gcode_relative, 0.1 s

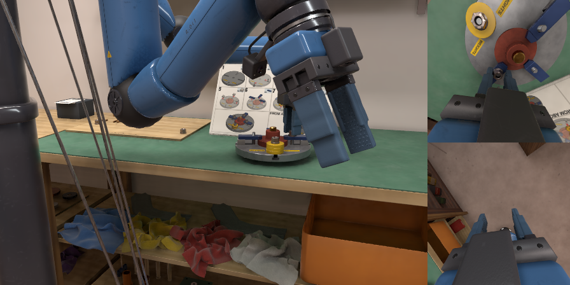R 196 -574 226, 14 -43 -89, -95 -31 0, 57. L 612 2 78, 0 0 -100, 7 100 0, 27. Base. Camera -117 -852 337, 46 85 -26, 88 -48 -1

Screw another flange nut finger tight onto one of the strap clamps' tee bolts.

T2 G91 G1 X0.0 Y0.0 Z-0.3 A0.0 B0.0 C12.1 S27.2
